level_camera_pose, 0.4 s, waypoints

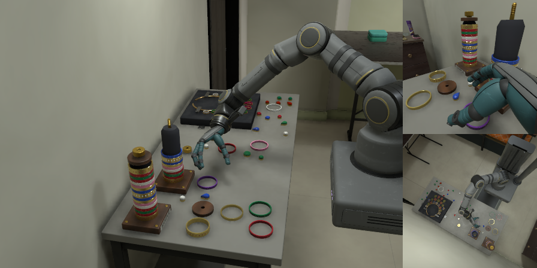R 11 635 997, 19 67 -72, -93 -10 -35, 68, tips 13 -1 105, 18 79 106, 4 80 105. Base. Camera 709, -2 48 88, 100 4 0
R503659499519567428407490465068t500500500i500500500m500500500 B500500500

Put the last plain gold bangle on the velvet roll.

R511667471528567431411490455067
